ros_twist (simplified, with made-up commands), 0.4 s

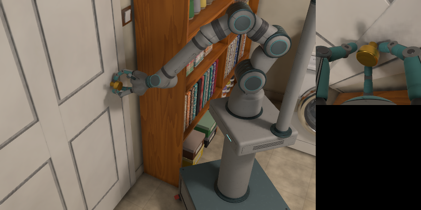R 566 -304 935, 74 -57 -35, -55 -82 16, 58, tips 0 -39 179, 32 19 179, -35 20 179. Camera 700 1051 1844, -19 -77 -61, -97 25 -1

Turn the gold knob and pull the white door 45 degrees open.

twist: {linear: {x: 0.000, y: 0.000, z: 0.000}, angular: {x: 0.00, y: 0.00, z: 0.00}}
gripper: {position: 0.041}
thumb: {thumb_x: 0.000, thumb_y: 0.012, thumb_z: 0.000}
index: {index_x: -0.020, index_y: -0.010, index_z: -0.002}
middle: {middle_x: 0.014, middle_y: -0.008, middle_z: 0.000}
